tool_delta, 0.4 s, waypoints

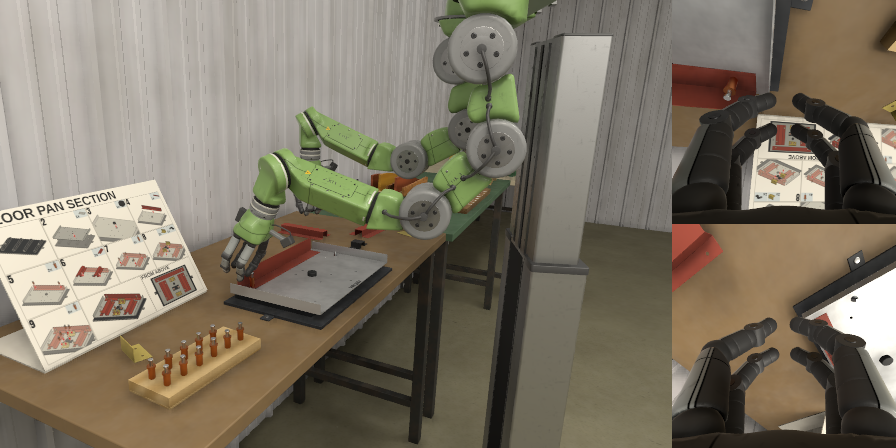R -72 363 1468, -1 100 0, 54 1 -84, 12, tips 18 -14 147, 18 14 146, -18 14 147, -18 -14 147. L -211 404 1065, -39 91 14, -35 -1 -94, 15, tips 19 15 147, 18 -16 146, -18 -15 146, -18 15 147. Base. Camera 1352, 1 27 96, 100 -2 0

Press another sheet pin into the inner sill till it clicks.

R661462509499501545500t500500500i500500500m500501499r500500500 L524607490491500479501t500501500i500500500m500500500r500500500 B500500500
